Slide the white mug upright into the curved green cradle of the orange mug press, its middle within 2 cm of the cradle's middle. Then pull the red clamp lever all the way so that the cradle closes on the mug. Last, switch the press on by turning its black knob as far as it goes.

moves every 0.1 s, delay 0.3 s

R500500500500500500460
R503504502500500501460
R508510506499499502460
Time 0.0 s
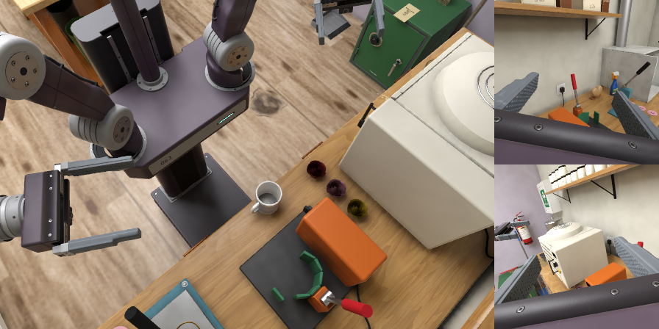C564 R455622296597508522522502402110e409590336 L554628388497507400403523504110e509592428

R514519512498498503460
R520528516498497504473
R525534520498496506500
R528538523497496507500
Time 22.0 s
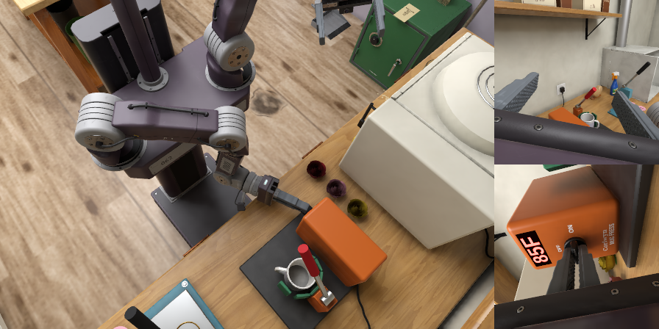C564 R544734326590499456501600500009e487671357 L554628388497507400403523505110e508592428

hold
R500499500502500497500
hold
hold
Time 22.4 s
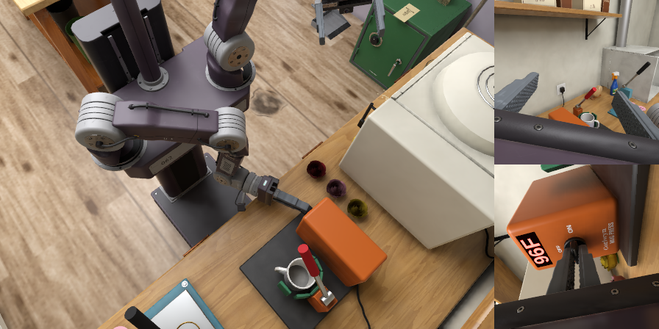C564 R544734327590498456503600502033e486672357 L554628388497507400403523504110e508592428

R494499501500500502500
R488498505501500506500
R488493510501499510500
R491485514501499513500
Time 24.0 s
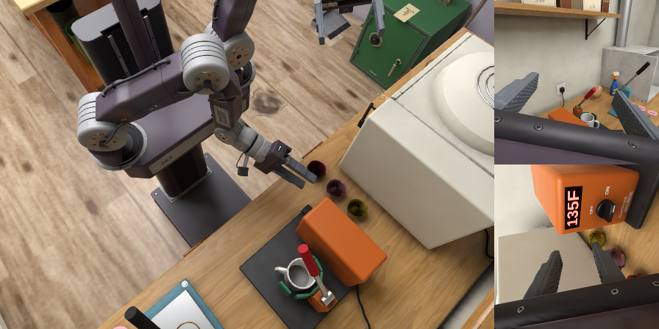C564 R543715339582541460458590507045e477624365 L554628389497507400403523505110e508592428

hold
hold
hold
hold
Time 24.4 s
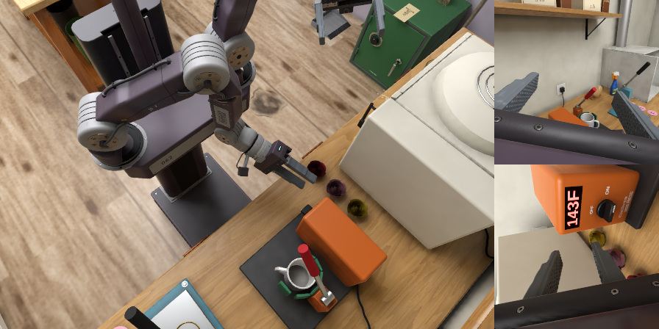C564 R543715339582541460458591507045e477624365 L554628389497507400403523505110e508592428

hold
hold
hold
hold
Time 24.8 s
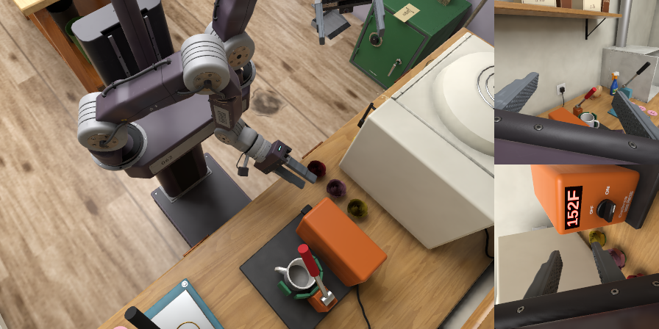C564 R543715339582541460458591507045e477624365 L554628389497507400403523505110e508592428

hold
hold
hold
hold
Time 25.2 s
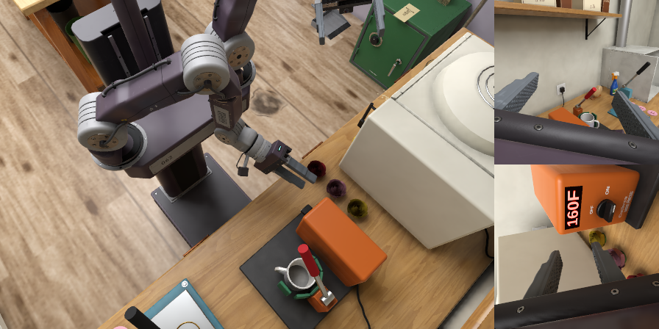C564 R543715339582541460458591507045e477624365 L554628389497507400403523505110e508592428

hold
hold
hold
hold
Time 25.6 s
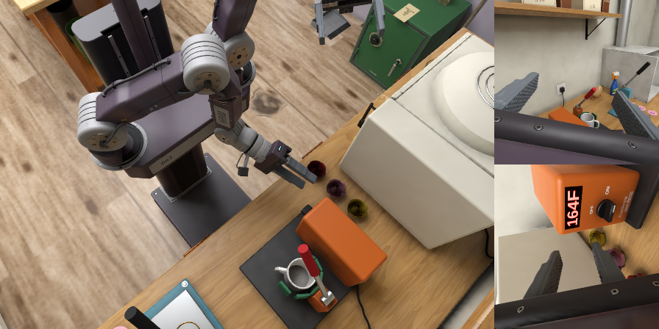C564 R543715339582541460458591507045e477624365 L554628389497507400403523505110e508592428

done
